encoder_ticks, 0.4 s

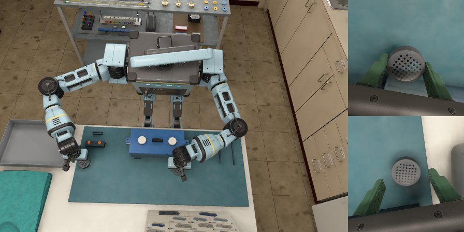R joints 110 69 -96 99 86 -79 30, 484 -424 72, 1 0 -100, 1 -100 0, 74. L joints 103 25 -80 92 79 -94 65, 523 97 106, 1 -1 -100, -2 -100 1, 58. Torso joints 420. Base. Camera 892 14 1358, -48 4 -88, -2 100 5
3301,2832,958,3175,3028,1146,2392,74,3225,2334,1133,3099,2946,978,2786,58,420,0,0,2048

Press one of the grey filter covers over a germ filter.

3299,2831,957,3174,3027,1147,2392,74,3234,2354,1146,3311,2988,927,2982,48,420,0,0,2048
